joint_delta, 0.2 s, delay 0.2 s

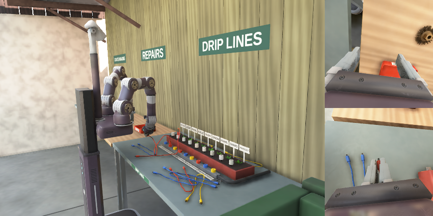R joints -20 26 52 104 121 47 -23, 326 61 96, 11 72 -69, 96 10 25, 11. L joints 43 24 23 106 0 26 -43, 322 434 155, 0 0 -100, 0 100 0, 94. Torso joints 778. Base. Camera -417 -1693 636, 45 88 -17, 89 -46 -4

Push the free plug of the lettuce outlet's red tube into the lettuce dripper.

R457335480600510374417489 L500501500499500500500500 B500500500
